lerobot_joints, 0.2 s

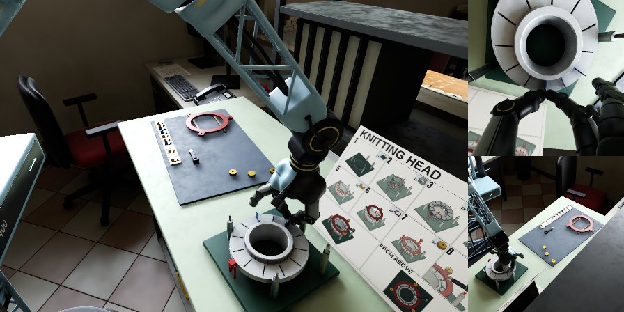R joints 25 45 22 98 -11 39 -121, 754 -65 101, 3 15 -99, -52 85 11, 0, tips 0 -11 175, 30 94 176, 0 8 178, -30 94 176. Torso joints 580. Base. Camera 476 -516 632, 23 79 -57, 96 -28 0
{"j1.pos": 24.5, "j2.pos": 45.0, "j3.pos": 21.9, "j4.pos": 98.1, "j5.pos": -10.6, "j6.pos": 39.1, "j7.pos": -121.4, "grip.pos": 0, "thumb_x.pos": 0.0, "thumb_y.pos": -11.2, "thumb_z.pos": 175.3, "index_x.pos": 30.3, "index_y.pos": 94.5, "index_z.pos": 176.2, "middle_x.pos": 0.0, "middle_y.pos": 7.9, "middle_z.pos": 177.9, "ring_x.pos": -30.3, "ring_y.pos": 94.5, "ring_z.pos": 176.3, "t1.pos": 579.9, "forward.pos": 0.0, "left.pos": 0.0, "turn_left.pos": 0.0}

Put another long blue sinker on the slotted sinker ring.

{"j1.pos": 24.5, "j2.pos": 45.3, "j3.pos": 21.8, "j4.pos": 98.3, "j5.pos": -10.7, "j6.pos": 38.7, "j7.pos": -121.4, "grip.pos": 0, "thumb_x.pos": 0.0, "thumb_y.pos": -0.6, "thumb_z.pos": 170.6, "index_x.pos": 30.3, "index_y.pos": 95.5, "index_z.pos": 176.1, "middle_x.pos": 0.0, "middle_y.pos": -10.9, "middle_z.pos": 168.2, "ring_x.pos": -30.3, "ring_y.pos": 94.8, "ring_z.pos": 175.6, "t1.pos": 579.9, "forward.pos": 0.0, "left.pos": 0.0, "turn_left.pos": 0.0}
